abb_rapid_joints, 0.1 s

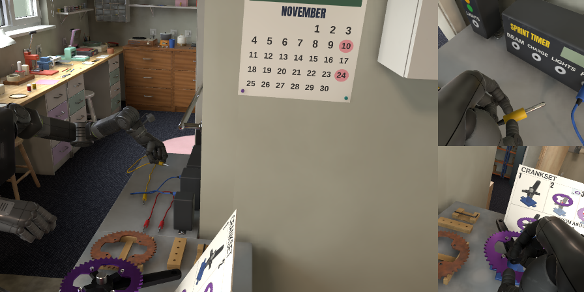R joints 106 103 -85 131 -99 44 -133, 424 -347 1022, 34 38 -86, 94 -13 31, 7, tips 17 31 106, 18 62 108, 6 44 74, -10 40 66, -22 39 60. L joints 47 55 -24 108 45 -93 95, 543 351 896, 27 -42 -87, -53 -82 24, 1, tips 17 -35 106, 18 -58 108, 6 -45 62, -10 -43 56, -22 -42 51. Torso joints 217. Base. Camera 873 -1157 1578, -6 93 -36, 100 8 4
T_ROB_R: MoveAbsJ [106.5,102.5,-85.1,130.8,-99.4,44.3,-132.6], vmax, fine, tool0;
T_ROB_R: g_MoveTo 6.8;
T_ROB_R: Set_thumb [17.5,31.2,106.3];
T_ROB_R: Set_index [18.2,62.4,108.1];
T_ROB_R: Set_middle [6.4,43.7,74.2];
T_ROB_R: Set_ring [-9.6,40.1,65.8];
T_ROB_R: Set_little [-21.6,39.1,59.5];
T_ROB_L: MoveAbsJ [46.5,54.8,-24.2,108.3,44.6,-92.7,95.4], vmax, fine, tool0;
T_ROB_L: g_MoveTo 1.1;
T_ROB_L: Set_thumb [17.4,-35.4,106.4];
T_ROB_L: Set_index [18.2,-58.0,108.3];
T_ROB_L: Set_middle [6.4,-44.8,62.4];
T_ROB_L: Set_ring [-10.5,-42.6,55.9];
T_ROB_L: Set_little [-22.0,-41.7,50.9];
Set_torso [216.9];
Set_base [0.0,0.0,0.0];

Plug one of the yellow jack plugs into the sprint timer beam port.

T_ROB_R: g_MoveTo 6.9;
T_ROB_R: Set_thumb [17.0,31.3,106.3];
T_ROB_R: Set_index [18.2,62.2,108.1];
T_ROB_R: Set_middle [6.3,43.7,74.4];
T_ROB_R: Set_ring [-9.7,40.1,65.4];
T_ROB_R: Set_little [-21.4,39.1,59.6];
T_ROB_L: MoveAbsJ [51.6,52.1,-24.6,96.7,40.8,-97.8,100.5], vmax, fine, tool0;
T_ROB_L: g_MoveTo 0.0;
T_ROB_L: Set_thumb [19.3,-53.4,95.4];
T_ROB_L: Set_index [22.2,-40.0,96.3];
T_ROB_L: Set_middle [6.5,-44.6,62.5];
T_ROB_L: Set_ring [-10.7,-43.0,55.7];
T_ROB_L: Set_little [-21.6,-41.7,50.8];
Set_base [-0.1,0.1,0.0];
